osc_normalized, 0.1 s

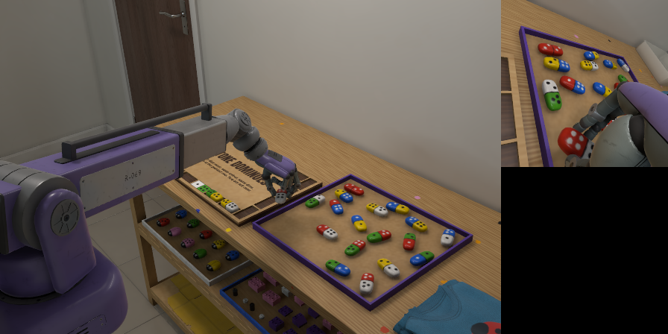R 725 130 82, 0 0 -100, 64 -77 0, 24, tips 15 25 122, 24 64 123, 6 64 123, -8 28 67, -16 30 58. Base. Camera -158 -793 883, 56 67 -49, 74 -67 -6

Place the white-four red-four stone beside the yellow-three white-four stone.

[-0.069, 0.080, -0.012, 0.002, -0.004, -0.214, 0.81, 0.000, 0.000, 0.000, 0.000, 0.000, 0.000, 0.000, 0.000, 0.000, 0.000, 0.000, 0.000, 0.000, 0.000, 0.000, 0.000, 0.000, 0.000]
